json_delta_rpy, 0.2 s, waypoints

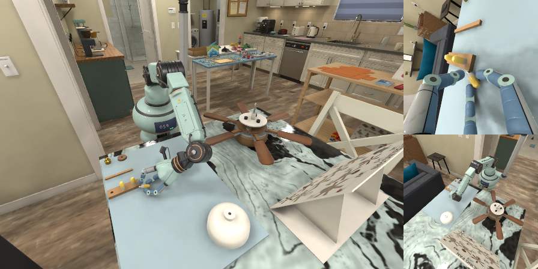R 540 -255 27, -35 -74 -58, 26 52 -82, 26, tips 0 -22 146, 18 9 146, -18 9 146. Base. Camera 1042 -300 574, -71 41 -57, 50 86 0

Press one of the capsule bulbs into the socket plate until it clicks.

{"arm": {"position": {"x": 0.1, "y": 0.1, "z": -1.6}, "rotation": {"roll": 0.1, "pitch": 0.0, "yaw": 0.0}, "thumb": {"thumb_x": 0.0, "thumb_y": 4.8, "thumb_z": 0.2}, "index": {"index_x": -1.8, "index_y": 1.1, "index_z": 1.0}, "middle": {"middle_x": 2.9, "middle_y": 1.1, "middle_z": 1.0}}, "base": {"forward": 0.0, "left": -0.1, "turn_left": 0.0}}
